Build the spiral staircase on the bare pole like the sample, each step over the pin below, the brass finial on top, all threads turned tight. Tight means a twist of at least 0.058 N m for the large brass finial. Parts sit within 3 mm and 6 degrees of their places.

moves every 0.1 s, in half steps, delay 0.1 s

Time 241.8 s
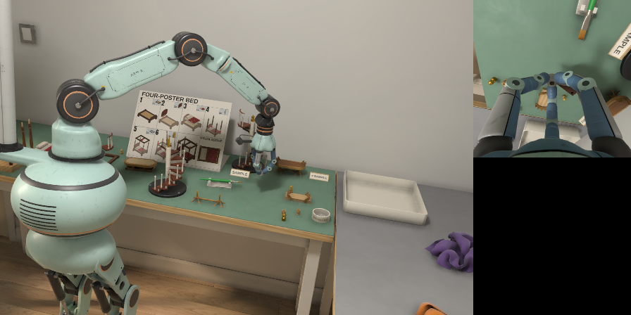C523 R530666632505600503535495594011t500487646i511506646m487507646e457547610

R402442504505464478500
R404446505505466480500
R402446504501466483500
R404446503498466486500i484494491
R404446505497464488500
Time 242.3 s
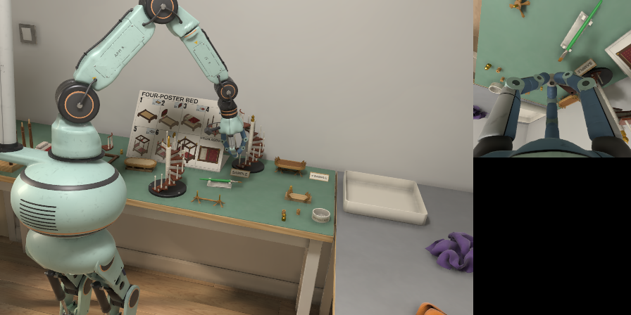C523 R504650633523597512501488599011t500487646i511506646m487507646e432523607

R406446504495466491500
R406446504494466495500
R408446505489466500500
R409446507487466505500
R409444507484466510500
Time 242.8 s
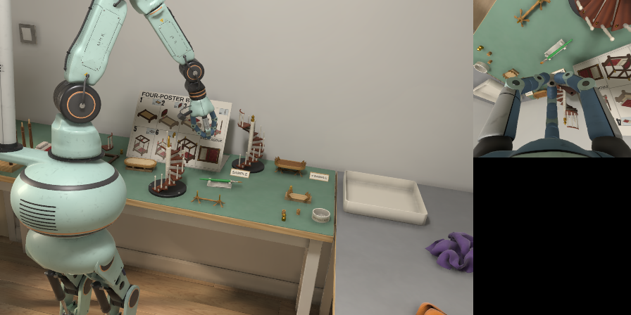C523 R478635635526596514468495595011t500487646i511506646m486508646e408510600

R407444506484466517500
R409448507481464522500
R409460507482464525500
R425508506486470520500
R448552503491480516500
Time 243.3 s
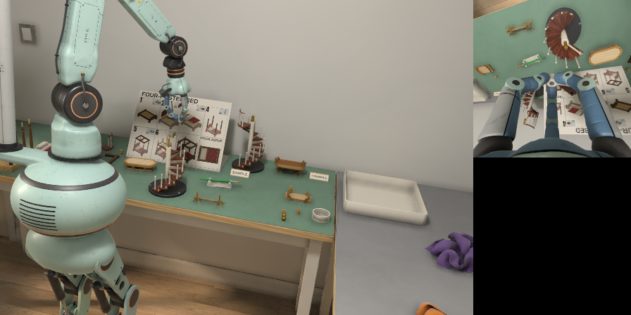C523 R453623637508600505439501579011t500487646i511506646m486507646e395506594

R474544504495490511500
hold
R500500500
R501500498500500500500
R501502498
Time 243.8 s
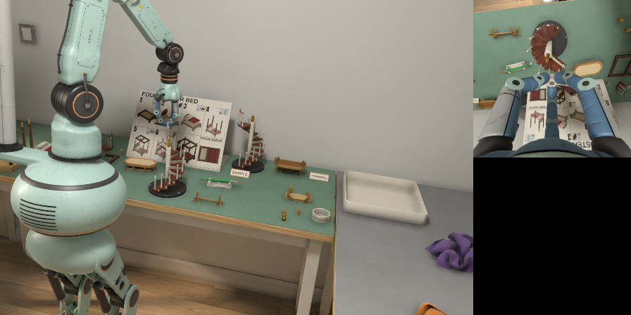C523 R447630637502600502434500575011t500487646i511506646m486507646e398507597

R503508488
R504516477500498500500
R503518475
R504518477502498501500t499511494i485494492
R501518487
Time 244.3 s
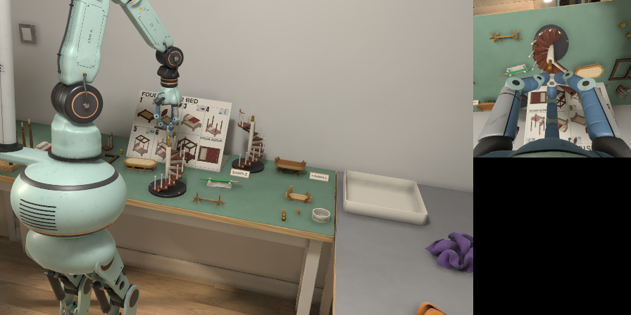C523 R448634633502600502433499574011t500487646i511506646m486507646e399508597

R500516496
R500514500
R500516500
R500516500
R500514500
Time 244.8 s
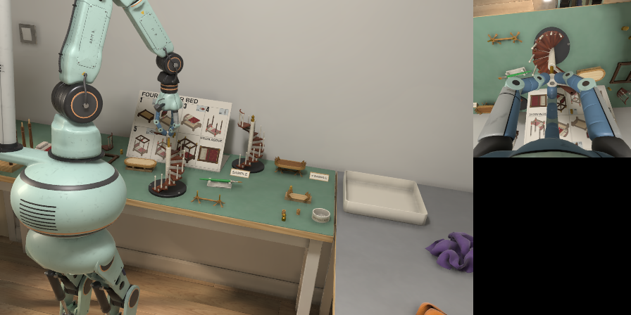C523 R448638632501600503432499574011t500487646i511506646m486508646e402509599

R500516500
R500518500
R500520500
R500522500
R498516499
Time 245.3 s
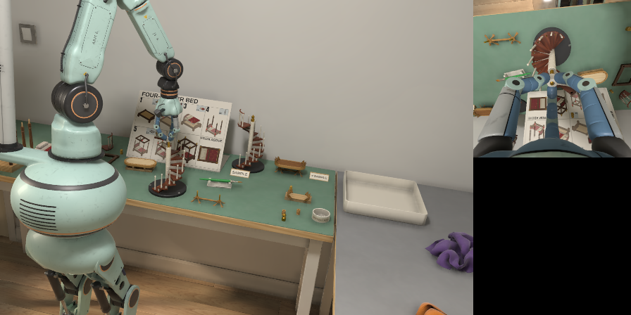C523 R448643632501600503432499574011t500487646i511506646m486508646e406510602

hold
hold
R500504500t499509495i486495492m515492491
R500510500t499507497i490497495m513493493
R500512500t499506497i492498496m511494494
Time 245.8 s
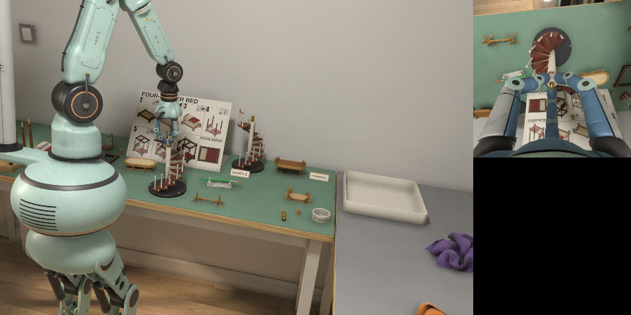C523 R448645632501600503432499574011t500487646i511507646m486508646e407511603

R500510500t499505498i493498497m510495495
R500508500t499504498i494498497m509496495
R500506500t499504498i494499497m508496496
Rt499503498
Rt500502500i497499499m505497498
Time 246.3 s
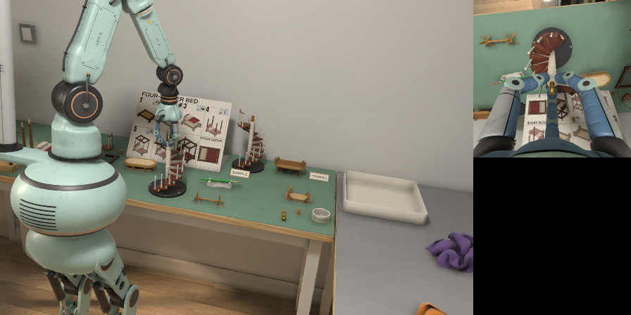C523 R448647632501600503432499574013t500487646i511507646m486508646e409511604

hold
Rt500502499
Rm506497497
R500502500500498500500
R500502500500492500500
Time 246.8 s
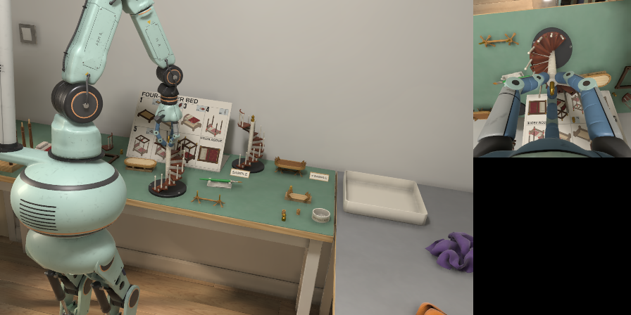C523 R448647632501600503432499573014t500486646i512507647m486508646e409511604

R498500499500490500500t500501499i498500499m504498498
Rt500501500i499500500m501499500
R500500500500498500500t500499500i501501500m499501500
Rt500497500i503502500m497502500
Rt500496500i504502500
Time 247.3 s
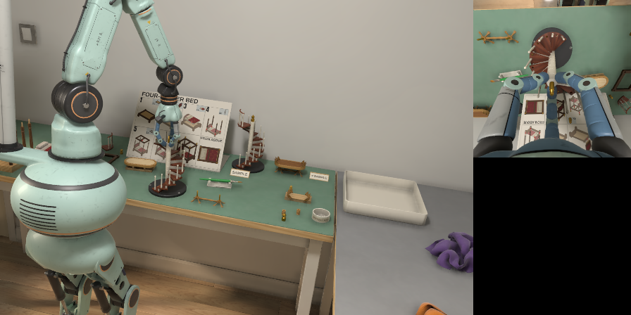C523 R448647632501600503428499570016t500485646i513507647m484509647e409511604

hold
Rt500498500i503502500m500501500
Ri502501500
R500496500t500499500
R500484500
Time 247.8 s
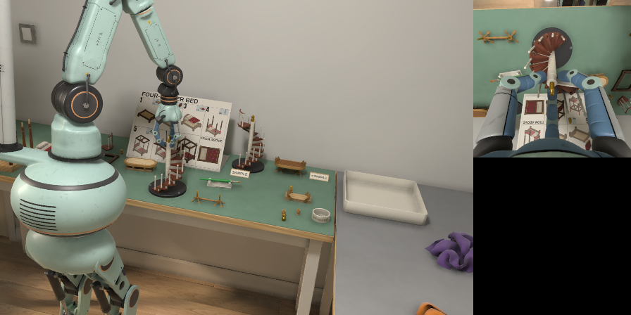C523 R448647632501600503428499570023t500481646i517510647m483510647e408511604

R500470500t500498500i501501500m499500500
R501456498
R501446498t500496500i503502500m497501500
R498438499
R495432502500498500500
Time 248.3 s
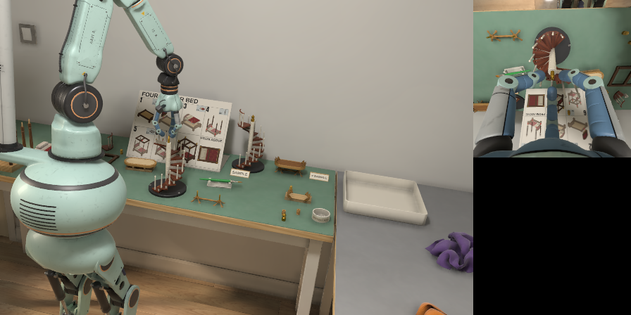C523 R448635631501600503428499570029t500477646i519511647m481511647e399507597

R484422517504490500500
R467428534510480498500
R448470553513470495500
R435516567518462495500
R430538572520458494500
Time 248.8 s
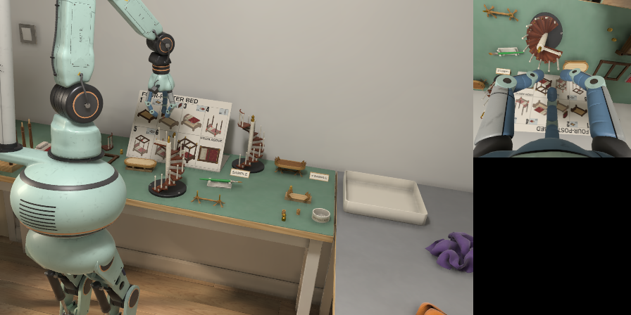C523 R437623643503599513415496552031t500476646i520512647m480511647e388505588

R430544572520458489500
R429544571518460489500
R427544570518460489500
R429544571514460489500
R428546573508460486500
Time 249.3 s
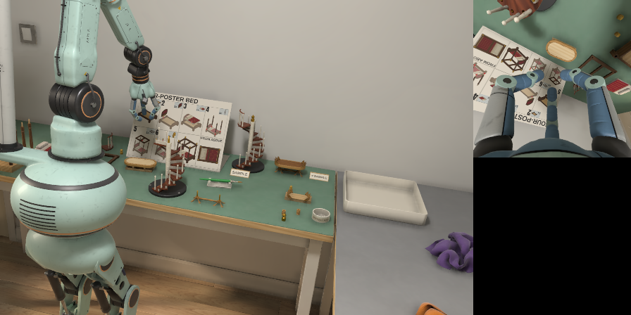C523 R419635663506595529401501516031t500476646i520512647m480511647e391506596

R429546575504460486500
R429544575500460489500
R428542573496462489500
R425544574494460489500
R427544575492460490500
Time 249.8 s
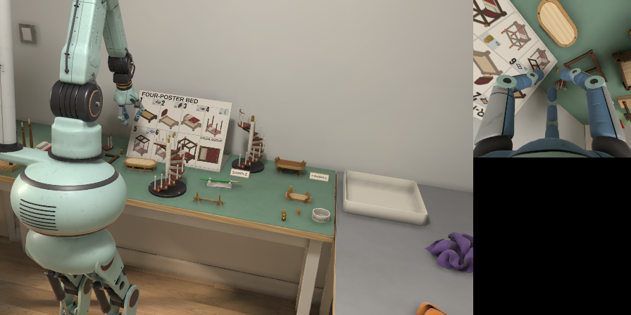C523 R400646683506595530403513479031t500476646i520512647m480511647e391513618

R426546576489460491500
R430544574488460492500
R430544574487460494500
R430542574485460495500
R430542574484460497500
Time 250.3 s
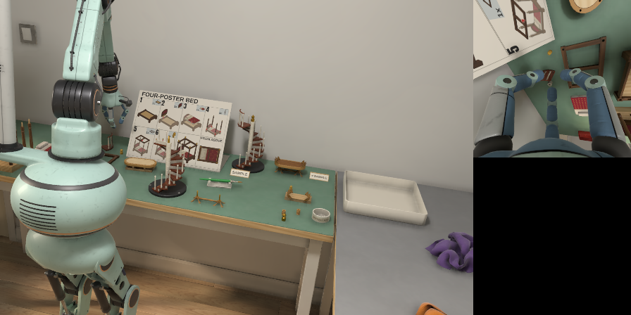C523 R380658704504598518419514443031t500476646i520512647m480511647e383528640

R430542574483460499500
R431544574482458501500
R431544574481458503500
R436538568481462503500
R462522540490478502500
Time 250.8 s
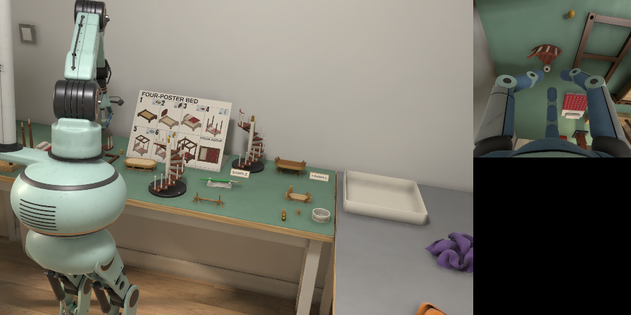C523 R361670723500600500447501415031t500476646i520512647m480511647e374550658

hold
R502498501
hold
R501506503
R499526502
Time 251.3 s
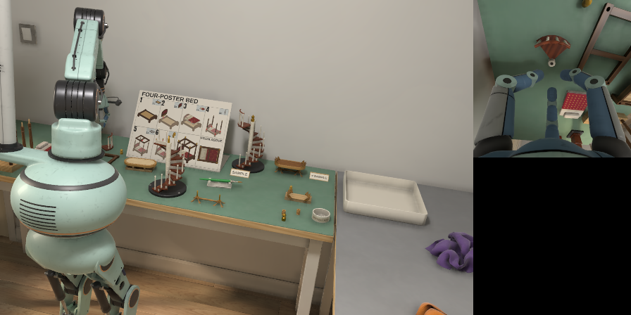C523 R360671725500600500449500414031t500476646i520512647m480511647e373553659

R500546500
R500554500
R500556500
R500550500
R500540500
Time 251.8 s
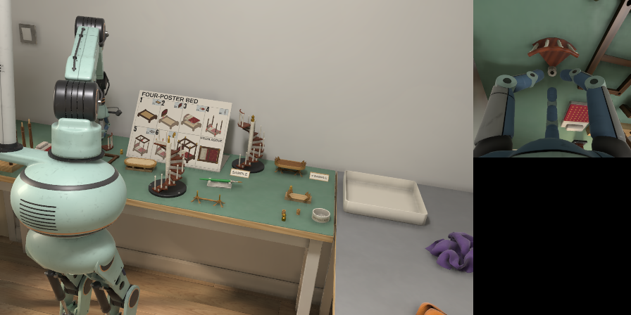C523 R360685725500600500449500414031t500476646i520512647m480511647e372562664

R500534500
R500526500
hold
R500502500
R500500500t500504500i495497499m504498500
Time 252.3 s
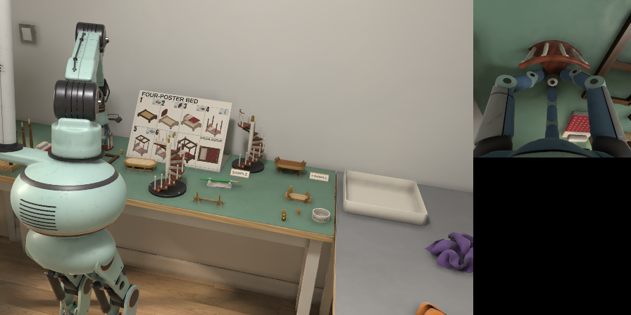C523 R360690725500600500449500414031t500476646i520512647m480511647e372565665

hold
Rt500504500i495497500m504498500
Rt500504500i496498500m504497500
Rt500504500i496498500m504497500
Rt500504500i496497500m505497500
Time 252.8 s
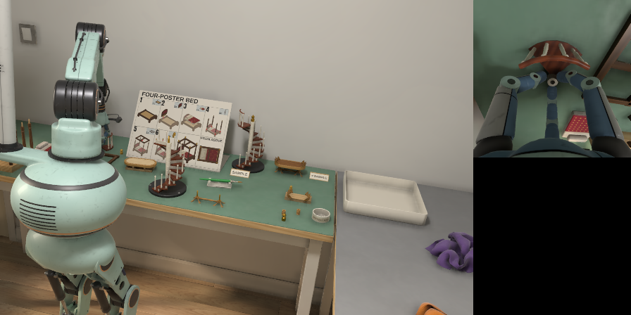C523 R360690725500600500449500414017t500483646i514508647m485508647e372565665

Rt500504500i496497500m505498500
Ri500500499m501500500
Rt500504498i493496496m507496496
Rt500509495i487493492m513492492
R500498500t500512494i482490490m517490489
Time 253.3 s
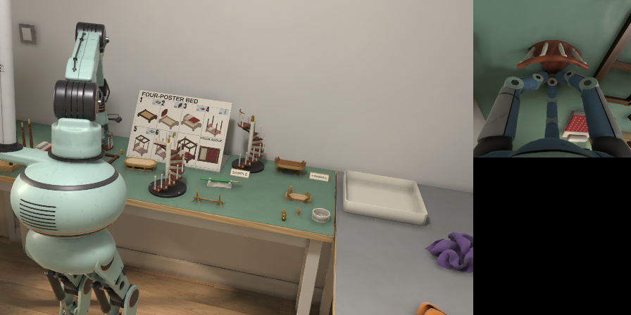C523 R360690725500600500449500414013t500485646i512507646m487507647e372565665

R500484500i483491490
R500466500t500511494i484492491
R500444500
R500430500
R500420500
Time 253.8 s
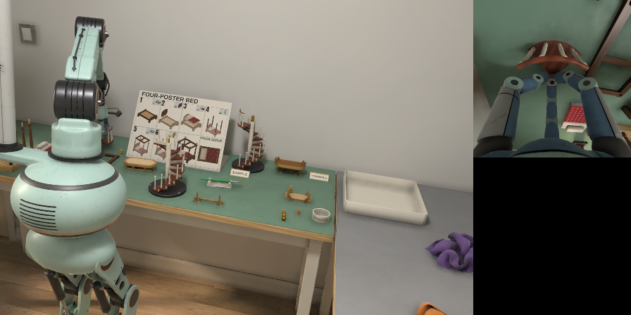C523 R360679725500600501449500414012t500486646i512506646m488506646e373557662

R500428500
R500456500
hold
hold
hold
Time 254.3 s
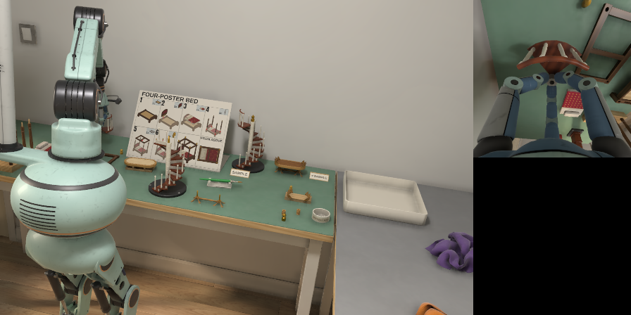C523 R360669725500600500449500414012t500486646i512506646m488506646e373551659

R534480474510526498500
R566460446519552497500
R578450434521560498500
R580452435519562502500
R577454436518562504500
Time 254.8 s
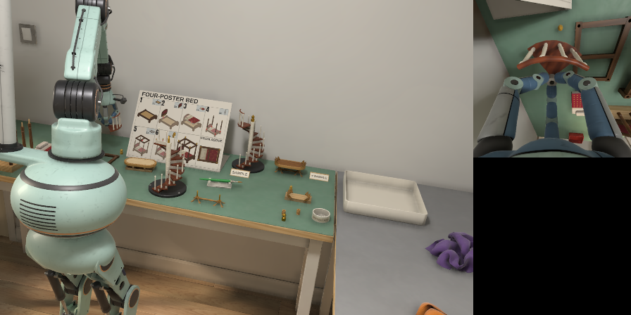C523 R375659712503599514418511443012t500486646i512506646m488506646e381533646

R577454436517562506500
R577452436518560508500
R579452437517560510500
R576454438515558511500
R575454440512558512500i484494491
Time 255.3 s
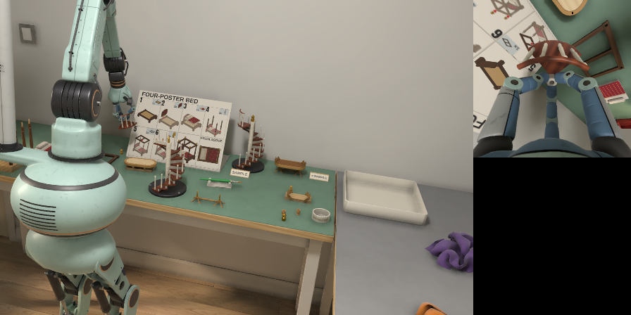C523 R397646695507596529400507499012t500486646i512506646m488506646e390517625

R575454440510558516500
R577454441510556518500
R578454439508556517500
R578454439505558518500
R578452439503558519500
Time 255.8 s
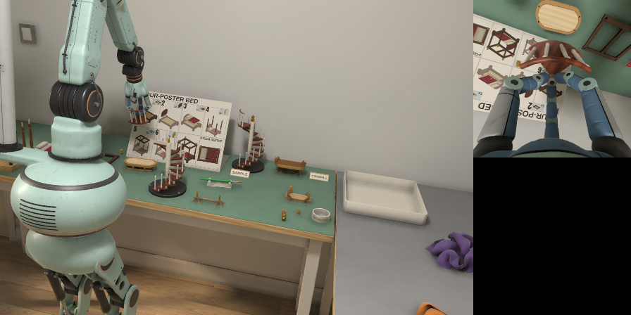C523 R418633678508594534415489551012t500486646i511507646m487506646e393509604

R578452439498558519500
R577454441494558519500
R579454441489558519500i485492491m518492490
R578454443485558519500
R582452440481560518500
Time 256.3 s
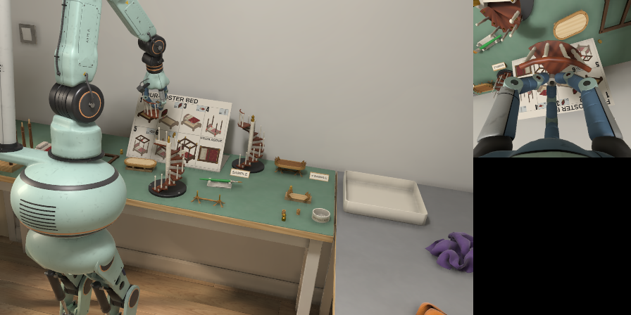C523 R439621661506597525458480588012t500486646i511507646m488506646e392506593

R582454440479562517500
R582464440478562514500
R581492442478560510500
R577524445477558507500
R555564461482540505500
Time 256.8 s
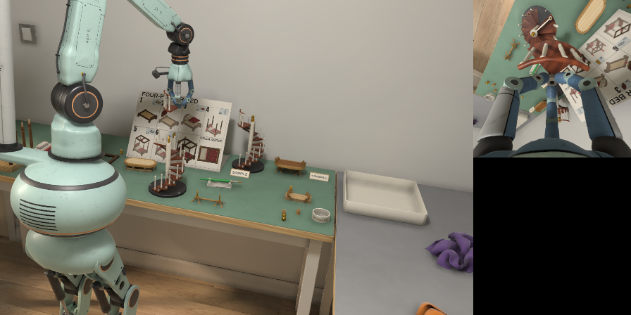C523 R460616644502600505515495599012t500486646i512507646m488507646e399508597

R530586478490522502500
R510562492
R503522497498502499500
hold
Ri484494492
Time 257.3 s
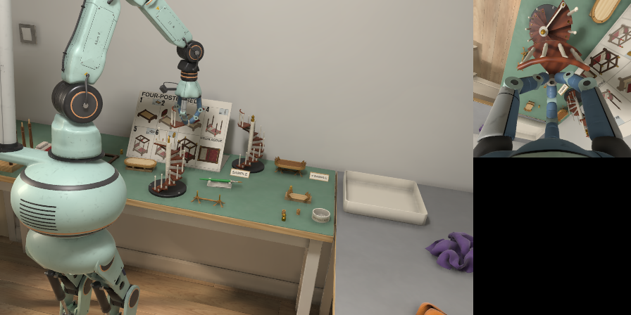C523 R464628641500600500525500597012t500486646i512507646m488507646e408511603

R498502499
R484502493
R468504483501500498500
R462504478
R462504476t500510495i484492491
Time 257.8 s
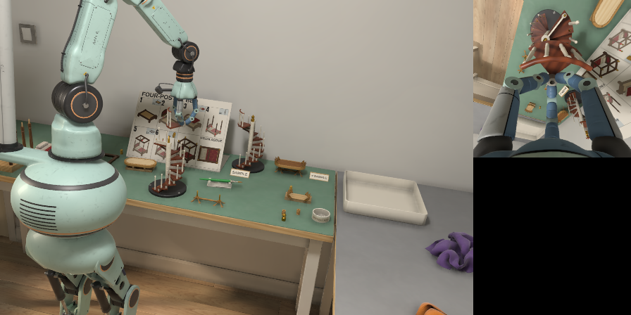C523 R458629638501600501525499597012t500486645i512507646m488507646e403509600

R463504479
R462504478500500500500
R467508481
R476516485
R486524492
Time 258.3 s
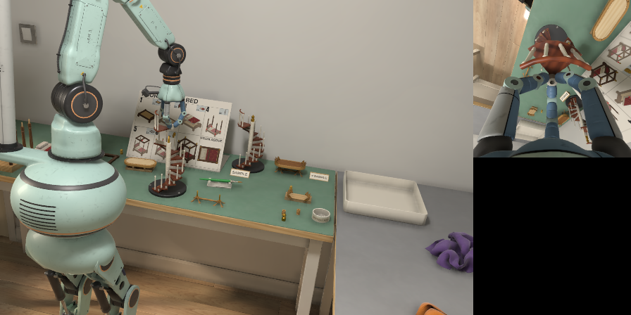C523 R449631632502600501525499597012t500486645i512507646m488507646e398507596

R496528498
R500524500
R500518500
R500518500
R500518500
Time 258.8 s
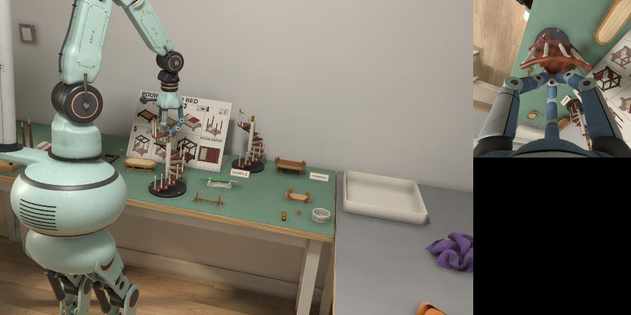C523 R448637632502600501525499597012t500486645i512507646m488507646e402508599

R500516500
R500514500501500498500
R500508500
hold
R500500500
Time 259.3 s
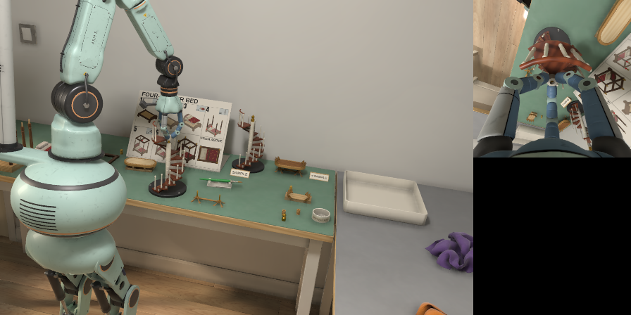C523 R448640632502600501525498597012t500486645i512507646m488507646e403509601

Ri483493490
R500502500t500509496i485494492m516493491
R500506500t500506497i487496493m514494492
R500510500t500505498i489497495m512495494
R500512500t500504499i491497496m510496495
R500512500t500503498i492497496
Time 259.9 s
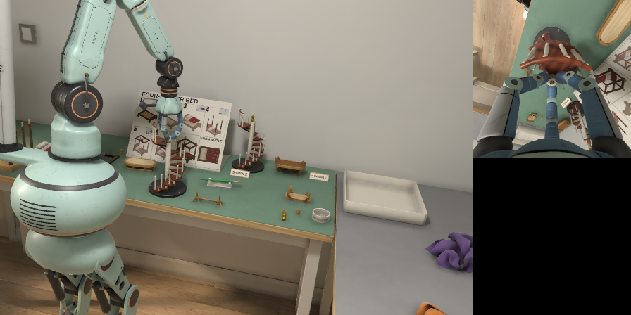C523 R448642632502600501525499597012t500485646i512508646m488507647e405510602

Rm509497496
Rt500503499i493498497m508497496
hold
Rt500503499
Ri494498497
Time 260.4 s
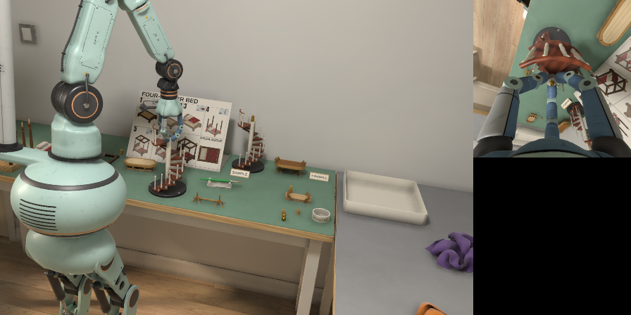C523 R448643632502600501525498597013t500485646i512507646m487507647e405510602

R500500500500498500500t500502499m507498497
R500500500500494500500i495499498m506498497
Rt500501499i498499499m502499499
Rt500499500i501500500m499500500
Rt500497500i503502500m497502500
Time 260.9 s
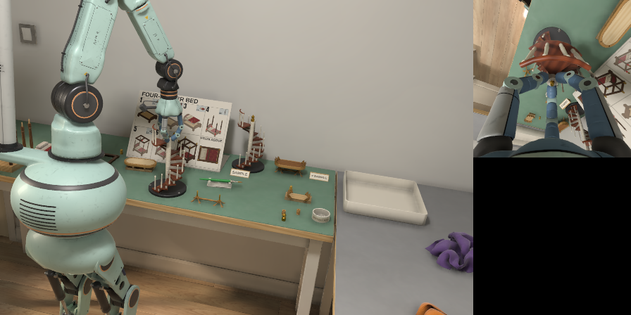C523 R448643632502600501522498598014t500484646i513508647m487507647e405510602

Rt500496500i503502500m497502500
hold
Rt500499500i502501500m498501500
Rm499501500
R500498500
R500486500t500499501i501500500
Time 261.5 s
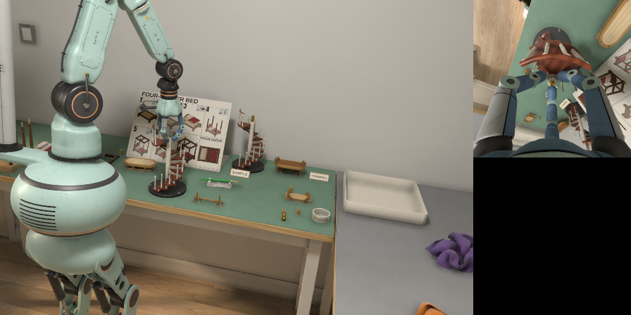C523 R448643632502600501522499598022t500481646i516510646m483509647e405510602

R500472500t500498501i502501500m499501500
R500458500
R500446500t500497500i503502500m497502500
R498438499
R503432497i502501500
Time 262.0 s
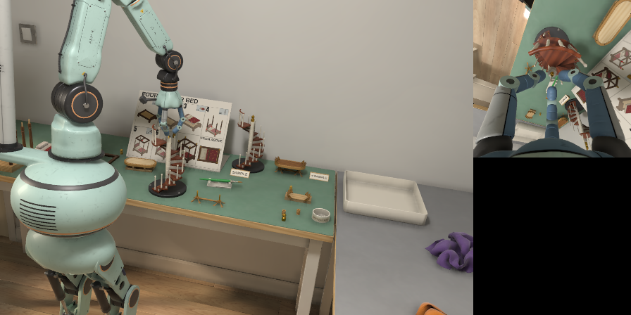C523 R448632632502600501522498598028t500478647i519511646m481511647e396507595

R525434489502500495500t500499500
R551444479505500485500
R576474468506500476500
R590510462505500474500
R597526460506500472500
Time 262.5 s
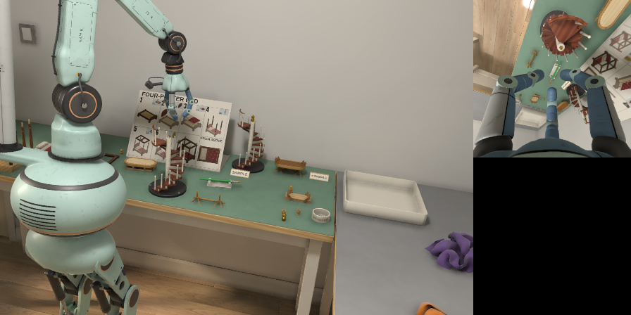C523 R461620627515599505522492597031t500477647i520512647m480512647e392506590

R599528461507500470500t500501500i499499500m501500500
R595526460506502472500
R598526459506502476500
R600526459504500482500
R600526459502500486500
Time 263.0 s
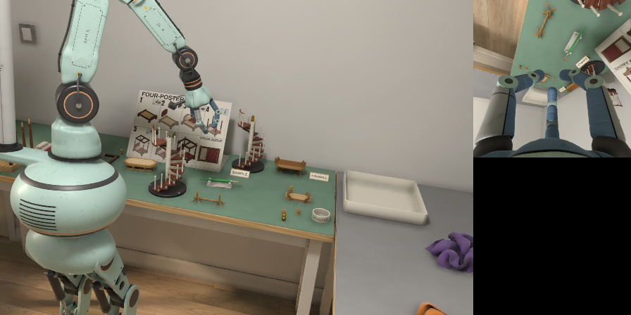C523 R488626616537592511519481596029t500478647i519511646m481512647e407508594

R600528459
R600528459500500500500
R600526459497500507500
R599526461497502512500
R603526461494502517500
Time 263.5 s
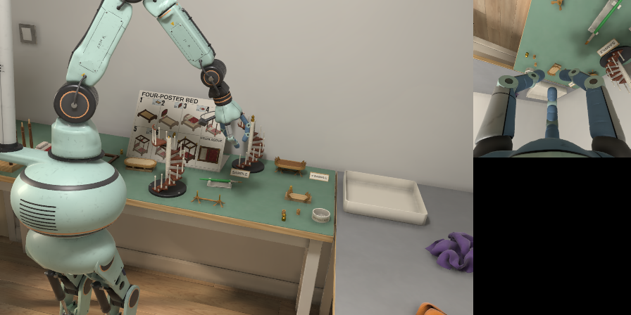C523 R515633604537593510519482597029t500478647i519511646m481511647e431518593

R603524461492500523500
R601526462492500527500
R598530463492500527500
R593544465493500525500
R585560468493500521500
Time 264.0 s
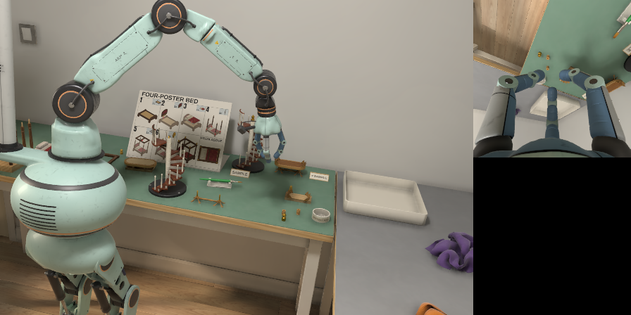C523 R542641593513599504522493597029t500478647i519511646m481511647e460542589

R568578476495500515500
R548592482495500511500
R528602491498500505500
R514598498
R504562500
